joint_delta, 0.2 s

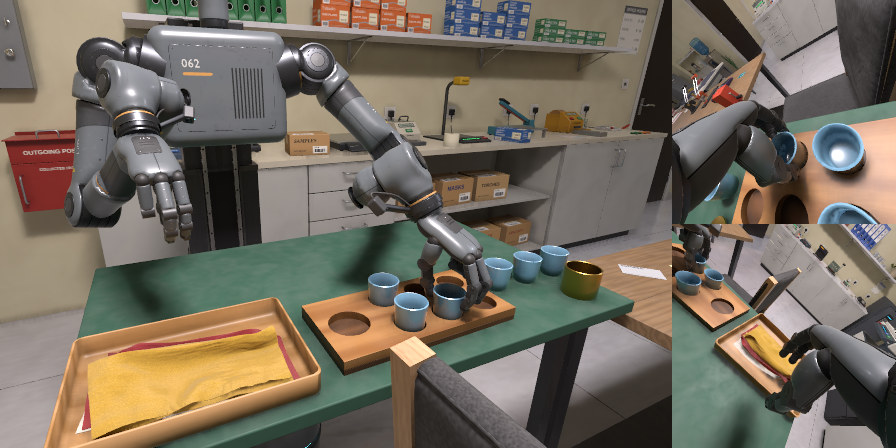R joints 2 16 -24 144 4 -103 22, 434 -151 179, 0 0 -100, 99 17 0, 61, tips 17 8 124, 27 85 125, 6 86 125, -13 40 67. L joints 24 41 -38 101 11 -82 74, 610 249 56, 0 1 -100, -87 -50 -1, 45, tips 16 -16 124, 26 -78 125, 6 -78 125, -13 -43 58. Torso joints 669. Base. Camera 1052 -159 381, -86 39 -34, 42 91 1

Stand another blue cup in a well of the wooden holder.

R500500500500500500500501t500500500i500500500m500500500r500500500 L500500500500500500500485t502494499i500502499m500504499r500501501
